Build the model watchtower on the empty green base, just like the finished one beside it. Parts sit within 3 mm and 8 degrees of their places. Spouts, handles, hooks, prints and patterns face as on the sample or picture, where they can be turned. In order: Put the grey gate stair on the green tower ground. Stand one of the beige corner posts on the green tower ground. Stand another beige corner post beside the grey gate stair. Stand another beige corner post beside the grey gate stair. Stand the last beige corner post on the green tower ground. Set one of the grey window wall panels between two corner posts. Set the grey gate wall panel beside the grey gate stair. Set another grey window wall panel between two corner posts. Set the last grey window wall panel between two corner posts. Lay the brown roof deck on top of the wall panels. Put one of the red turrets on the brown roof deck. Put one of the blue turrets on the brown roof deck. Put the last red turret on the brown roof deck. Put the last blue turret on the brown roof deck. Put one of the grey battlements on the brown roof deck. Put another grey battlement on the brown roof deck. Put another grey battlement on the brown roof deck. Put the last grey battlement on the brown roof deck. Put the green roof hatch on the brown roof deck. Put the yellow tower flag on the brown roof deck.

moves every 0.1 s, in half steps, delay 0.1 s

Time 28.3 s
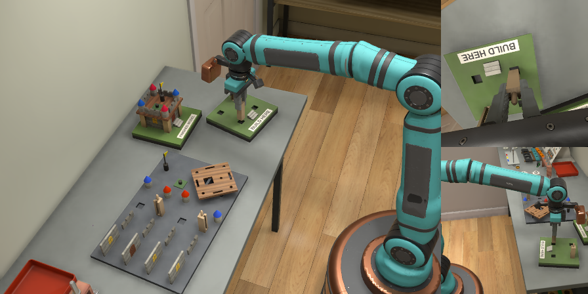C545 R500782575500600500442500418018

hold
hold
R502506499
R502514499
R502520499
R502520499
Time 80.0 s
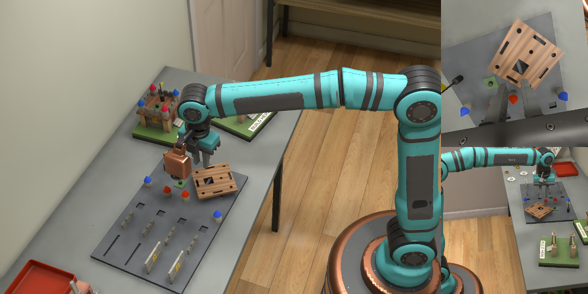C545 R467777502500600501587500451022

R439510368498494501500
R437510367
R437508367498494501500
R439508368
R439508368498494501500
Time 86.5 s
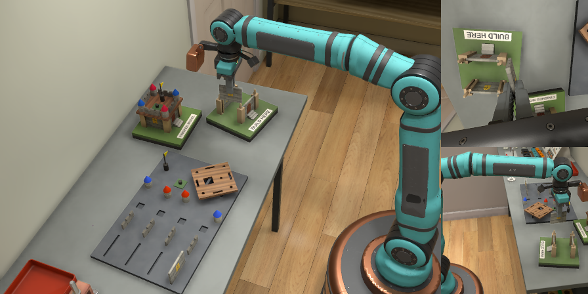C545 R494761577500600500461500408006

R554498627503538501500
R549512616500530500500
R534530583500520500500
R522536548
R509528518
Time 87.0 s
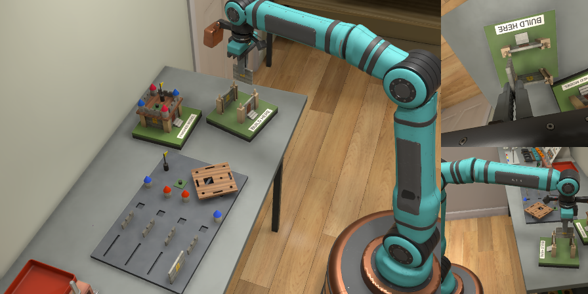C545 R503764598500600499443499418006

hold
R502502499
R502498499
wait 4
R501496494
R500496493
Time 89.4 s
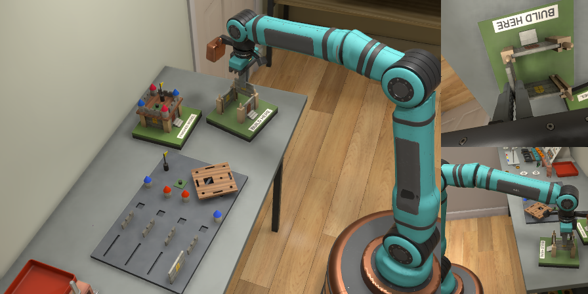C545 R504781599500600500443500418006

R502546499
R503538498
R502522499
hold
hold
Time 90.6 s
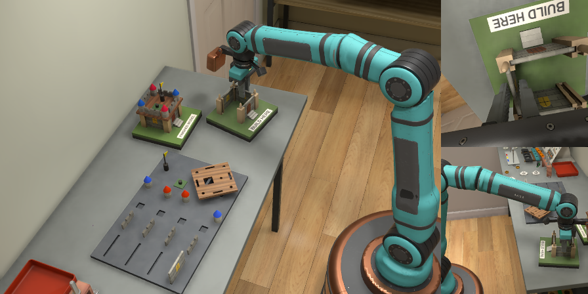C545 R503788599500600500443500418017

R502466496
R498442489
R494426476500498500500
R484426442500490500500
R474440405500478500500
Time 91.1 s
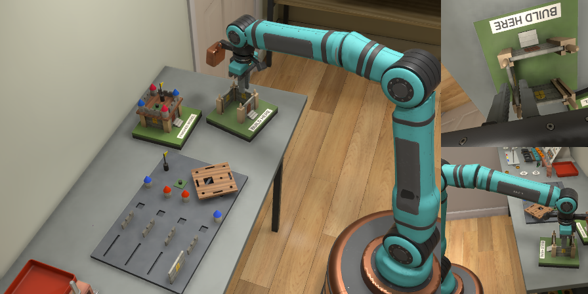C545 R503779596500600500443500418017

R466462377500468500500
R461482363500460500505
R459496360498458501500
R459504360498456501500
R461506359498456501500
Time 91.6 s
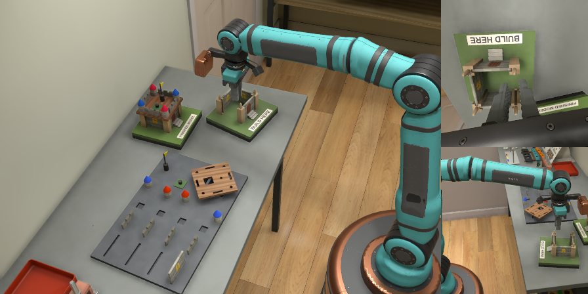C545 R495773571500600501465501406017

R460508357498456501500
R460508357498456501500
R458506358498456501500
R458508358500454500500
R458508358500454500500
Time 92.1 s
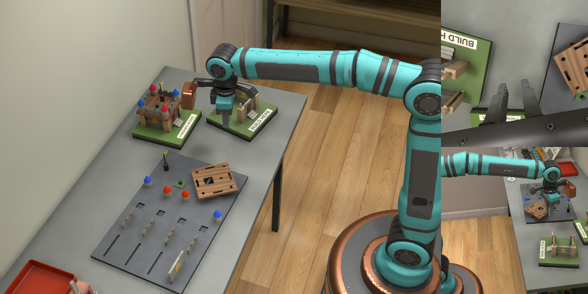C545 R487775542500600501496501400022

R458508358498454501500
R459508360498456501500
R459508360498456501500
R459508360498456501500
R458508358497456499500
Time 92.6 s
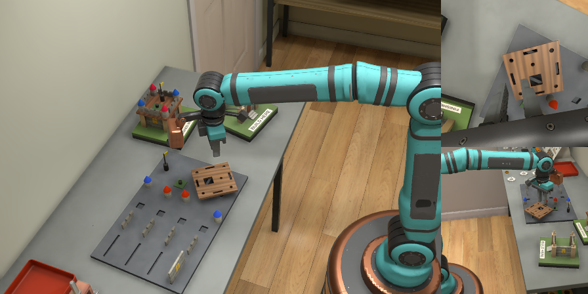C545 R479777516500600501525501403022

R458508358497456499500
R458508358497456499500
R459508360498454501500
R459508360498454501500
R459508360498456501500
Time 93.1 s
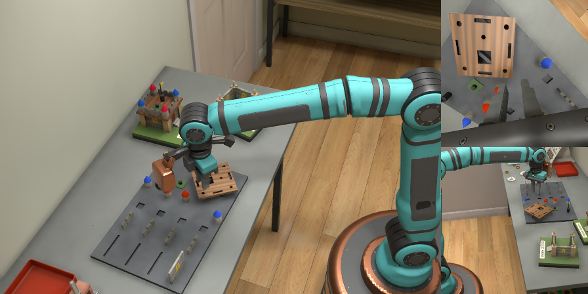C545 R469779484500600500557500418022

R459508360498456501500
R459510360500456500500
R459508360500454500500
R458510361499456498500
R461512366497460499500
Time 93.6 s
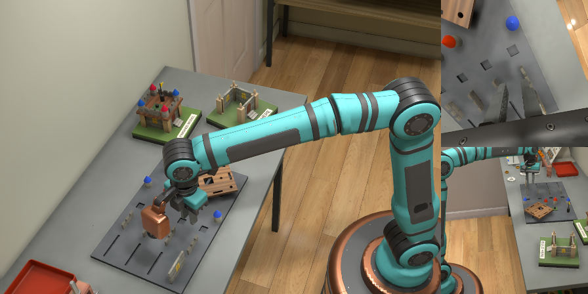C545 R461780458500600501578501438022

R463518376497466499500
R472524406498478501500
R483528440498488501500
R492522472
hold
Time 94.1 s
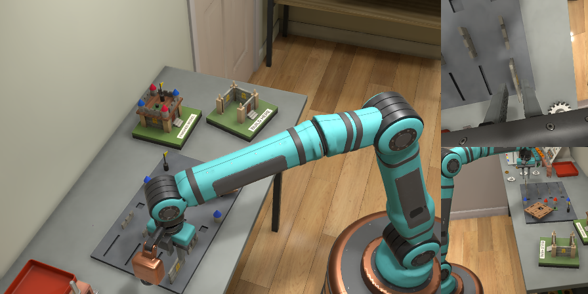C545 R454785433500600501590500457022

hold
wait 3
R502498503
R503498505
hold
R503496505
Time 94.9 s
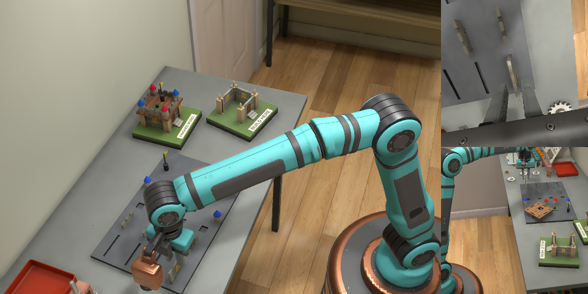C545 R454787433500600500590500457022

hold
hold
hold
R503512501
R503526501
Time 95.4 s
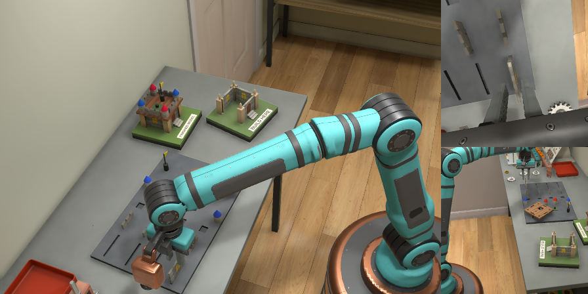C545 R454787433500600500590500457022

R503536501
R501536502
R501524502
hold
hold
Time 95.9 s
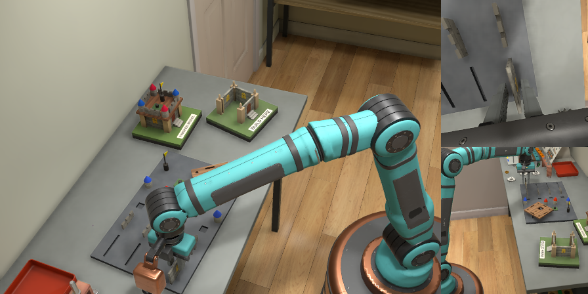C545 R454793433500600500590500457022

R503498501500500500479
hold
hold
hold
R501496502
R501484502
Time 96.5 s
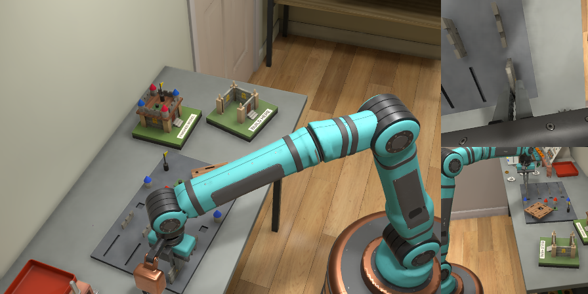C545 R454793433500600500590500457005

R502468503
R506446513
R510430530500504500500
R516426561500514500500
R524432592500526500500
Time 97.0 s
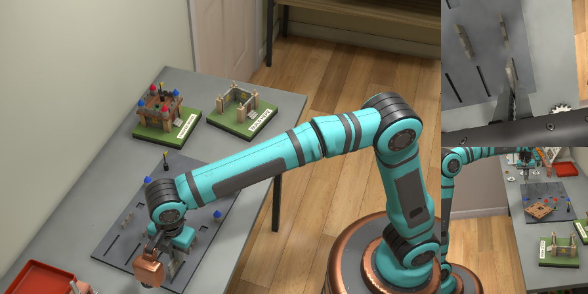C545 R455784437500600500589500455005

R531446618500536500500
R536460629500544500500
R536472634500546500500
R535478635501548502500
R536480636501548502500
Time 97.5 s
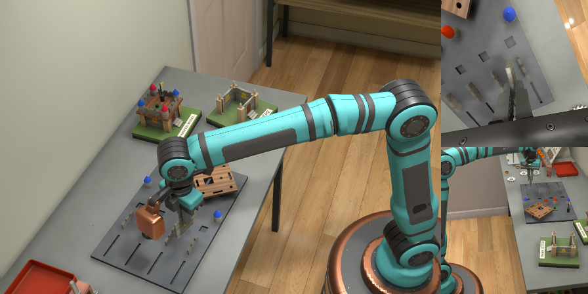C545 R461776462500600499572499431005

R536482636503548501500
R536482636502548499500
R535482635502548499500
R536482636500548500500
R538480635500548500500
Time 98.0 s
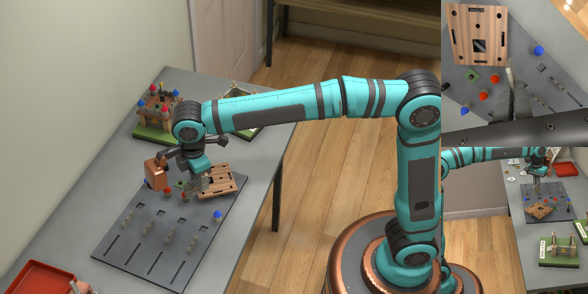C545 R467773488500600499547500412005

R538482635502548499500
R536482634502548499500
R535482635503548501500
R535482635503548501500
R535482635503548501500
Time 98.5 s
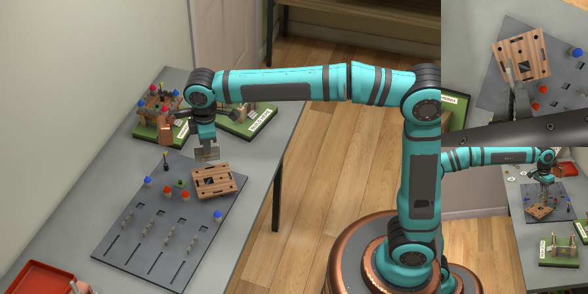C545 R475769519500600499510499401005

R535482635502548499500
R535482635502548499500
R536482634502546499500
R536480634502546499500
R535482635502548499500
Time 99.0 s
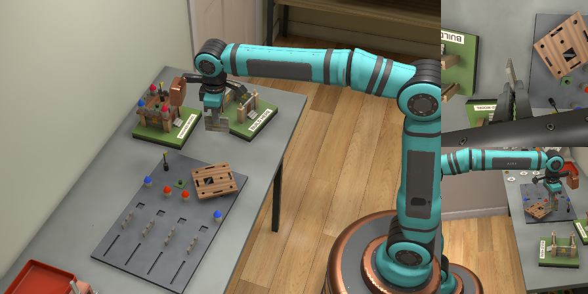C545 R483766547500600500476500403005

R535482635502548499500
R535484635502548499500
R535486628502542499500
R531494618503534501500
R522510588503522501500
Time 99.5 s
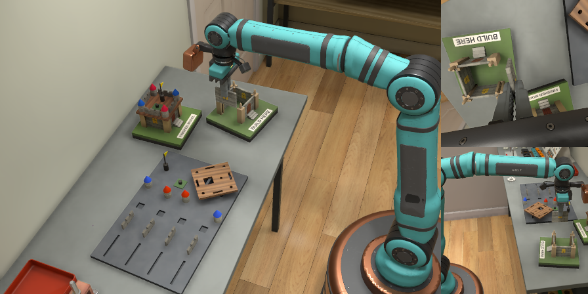C545 R489763572500600500448500415005

R515520557
R506518524
R504510507500500500500
hold
hold
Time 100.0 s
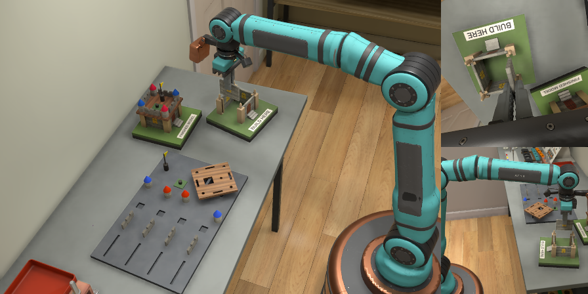C545 R491766582500600500442500418005

hold
hold
hold
hold
R501496494
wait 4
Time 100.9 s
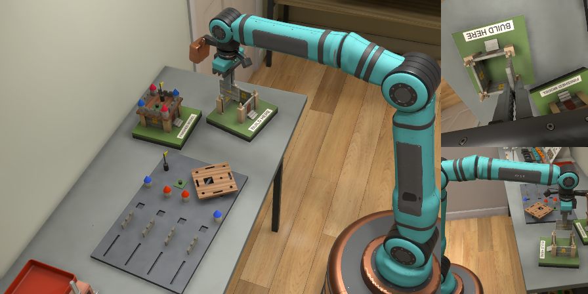C545 R491766581500600500442500418005

R501506497
R501516497
R501526497
R503530498
R503526498
R503522498
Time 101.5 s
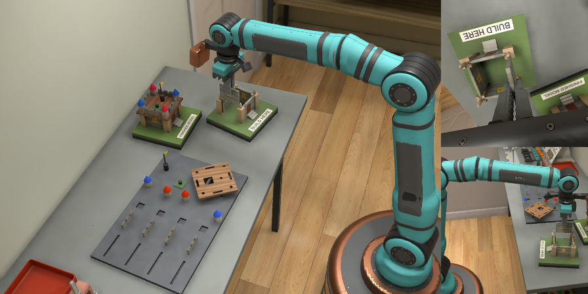C545 R491771581500600500442500418005

R502522499
R501528497
R501536497
R501544497
R502550499
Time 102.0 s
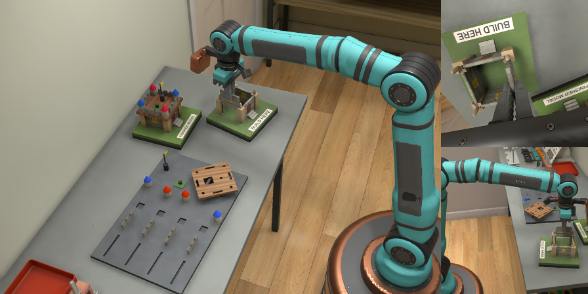C545 R491778581500600500442500418005

R502552499
R502546499
R503538498
R502522496
hold
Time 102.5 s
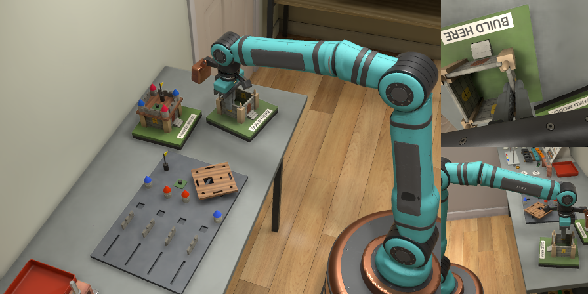C545 R491788581500600500442500418006

hold
hold
R502500499
R502498499498500501511
hold
hold
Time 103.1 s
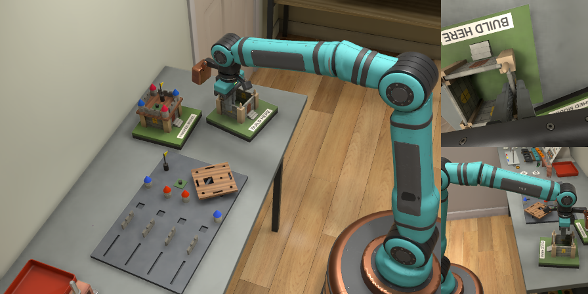C545 R491788581500600499442499418016

hold
R501494497
R501482497
R501466497
R502440492
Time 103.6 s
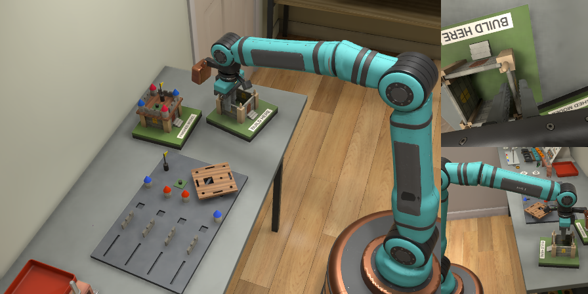C545 R491786581500600499442499418016

R501422480502502499500
R495422444502510499500
R491440406500518500500
R490470373500530500500
R490494359500538500540
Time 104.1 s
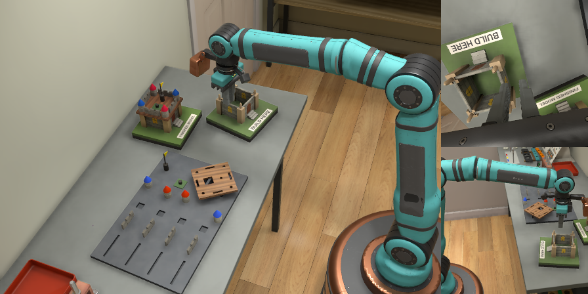C545 R490773569500600500435500424016

R489518357500544500540
R489528357500544500540
R487536358500544500529
R489538357500544500500
R487540358498546501500
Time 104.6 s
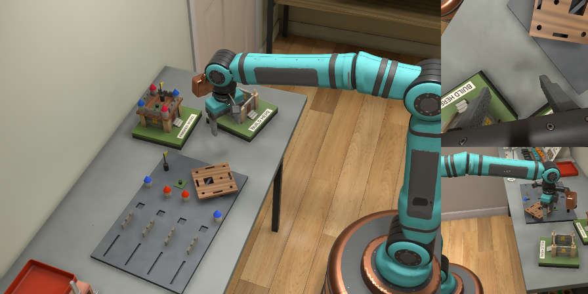C545 R487779539500600501415501448077

R488542360498546501500
R490542366498542501500
R490544378500534500500
R493544409500522500500
R495542441498512501500
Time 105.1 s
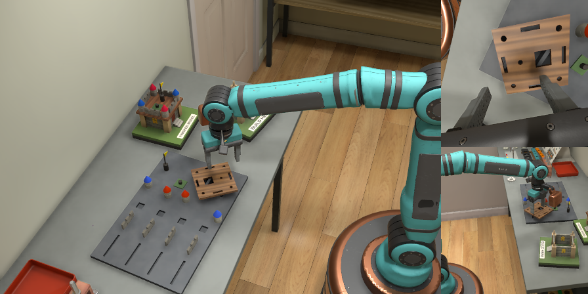C545 R485789513500600501404500473077

R499528472
R501514490
hold
R502498499500500500500
hold
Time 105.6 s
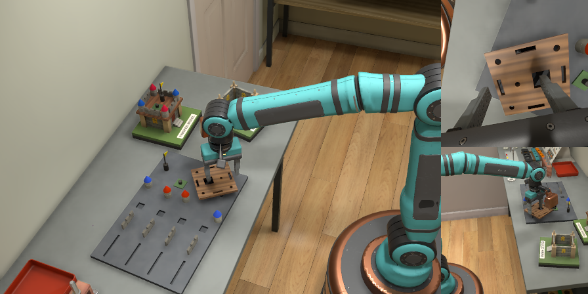C545 R484793509500600500403500476077

R502498499
R503502501
R503510501
R501516502
R500520500
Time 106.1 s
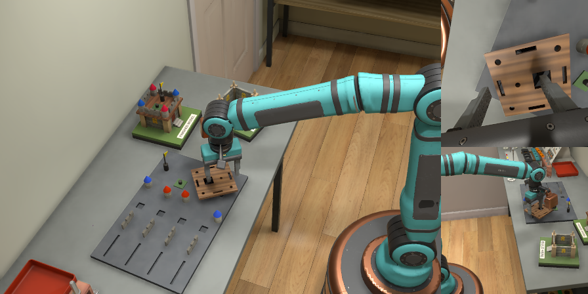C545 R484794509500600500403500476077

R500514500
R502508499
hold
hold
R502498499500500500460
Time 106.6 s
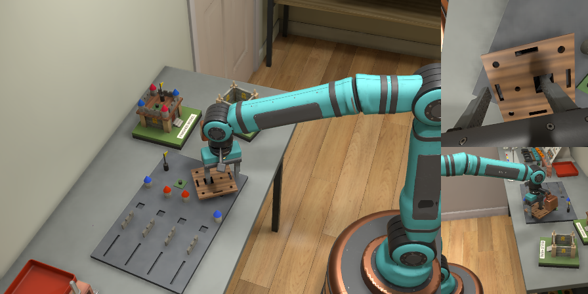C545 R484796509500600500403500476077

R502498499500500500460
R502498499500500500460
R503498501500500500490
R503488501500500500490
R502474503500500500490
R505456518500496500500
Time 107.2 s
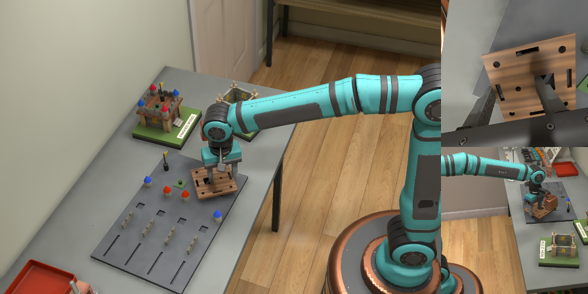C545 R484796509500600500403500476061

R512442547500492500500
R519436581500484500500
R523440609500478500500
R527446626500470500500
R526452633500466500500
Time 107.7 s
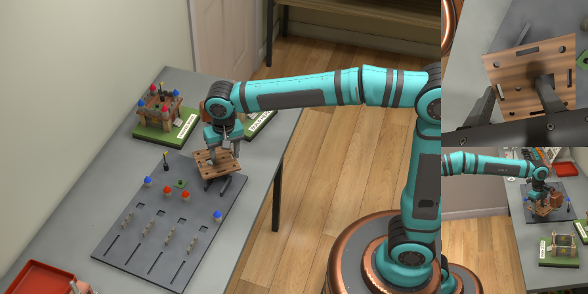C545 R487784525500600500407500464061

R529452636500466500500
R529452636503466501500
R530452635503466501500
R529454634503464501500
R529454634500464500500
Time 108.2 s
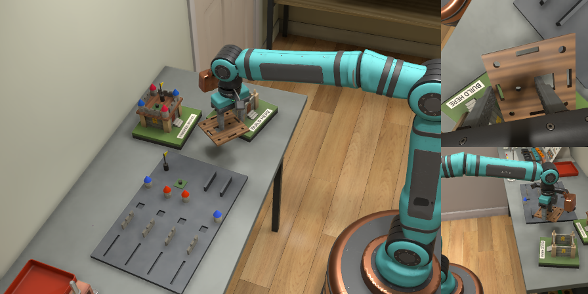C545 R493774554500600500419500442061

R528454635500464500500
R529458636502466499500
R530464638503466501500
R529482634503468501500
R528506625500474500500
